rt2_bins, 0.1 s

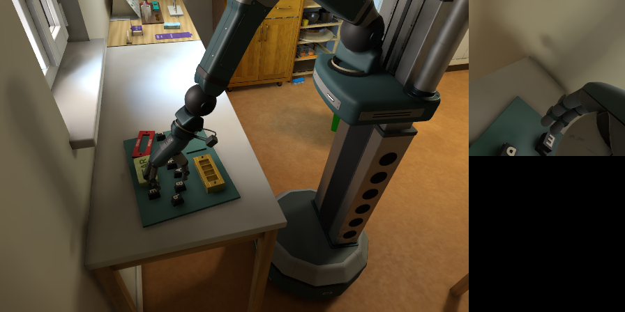R 616 229 884, -6 5 -100, 96 27 -4, 59, tips 15 10 124, 21 84 125, 4 84 125. Camera 542 796 1479, -12 -73 -67, -99 14 3

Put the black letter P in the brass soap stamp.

0 126 132 127 122 123 138 98 128 128 128 128 128 128 128 128 128
